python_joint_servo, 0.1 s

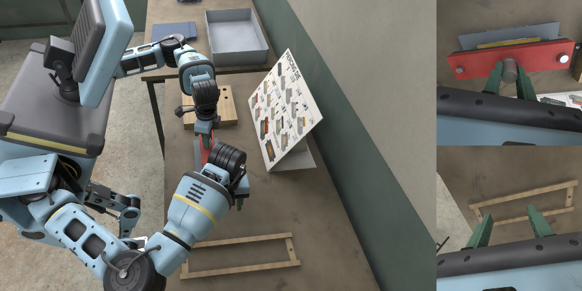R joints 123 50 -80 101 96 -103 -38, 511 -269 1002, 0 0 -100, 100 0 0, 60. L joints 125 14 -86 93 97 -95 -121, 481 11 979, 0 0 -100, 34 94 0, 24. Torso joints 384. Base. Camera 446 -709 1757, 7 66 -75, 99 -11 -1
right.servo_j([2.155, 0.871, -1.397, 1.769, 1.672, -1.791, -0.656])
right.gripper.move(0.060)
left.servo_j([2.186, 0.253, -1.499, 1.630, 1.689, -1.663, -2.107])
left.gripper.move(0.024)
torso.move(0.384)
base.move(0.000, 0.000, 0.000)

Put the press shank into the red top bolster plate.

right.servo_j([2.156, 0.871, -1.396, 1.770, 1.673, -1.791, -0.655])
left.servo_j([2.166, 0.247, -1.477, 1.628, 1.675, -1.689, -2.460])
left.gripper.move(0.000)
